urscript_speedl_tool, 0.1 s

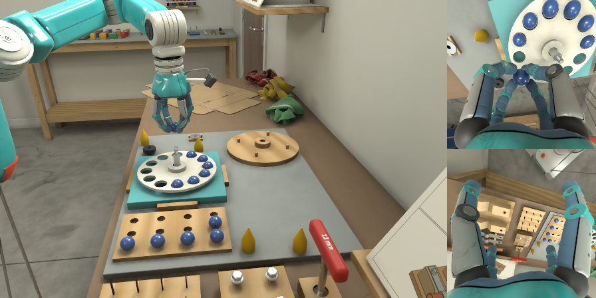R -271 104 202, 0 100 0, 40 0 92, 126, tips 0 -73 123, 72 0 123, 0 72 123, -72 0 123. L -118 303 732, 1 100 0, 63 -1 -78, 22, tips 0 17 123, 18 0 123, 0 -18 123, -18 0 123. Base. Camera 425, -1 45 89, 100 2 0

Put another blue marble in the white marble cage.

speedl(in_tool([0.000, 0.000, 0.000, 0.00, 0.00, 0.00]), a=5) # right
rq_move(0) # right
set_thumb([0.000, 0.000, 0.000]) # right
set_index([0.000, 0.000, 0.000]) # right
set_middle([0.000, 0.000, 0.000]) # right
set_ring([0.000, 0.000, 0.000]) # right
speedl(in_tool([0.003, -0.003, 0.173, 0.00, 0.01, 0.15]), a=5) # left
rq_move(241) # left
set_thumb([0.000, 0.000, 0.000]) # left
set_index([0.000, 0.000, 0.000]) # left
set_middle([0.000, 0.000, 0.000]) # left
set_ring([0.000, 0.000, 0.000]) # left
set_base([0.000, 0.000, 0.00])
